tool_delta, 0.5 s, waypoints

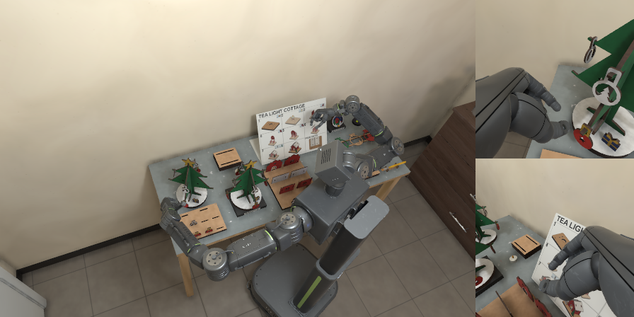R 446 1294 1170, -43 77 -48, -74 0 67, 8, tips 12 25 105, 13 54 106, 5 37 62, -8 34 55, -18 33 50. L -210 1475 822, 38 76 52, 80 1 -60, 7, tips 13 -25 104, 13 -54 106, 6 -36 63, -8 -34 56, -18 -33 50. Base. Camera 2436, 4 80 59, 100 -5 0

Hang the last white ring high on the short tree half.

R500500500500500500500t500500500i500501500m500500499r500500500l500500500 L428569556460495548500t500500500i500500500m500500500r500500499l500500500 B500500500
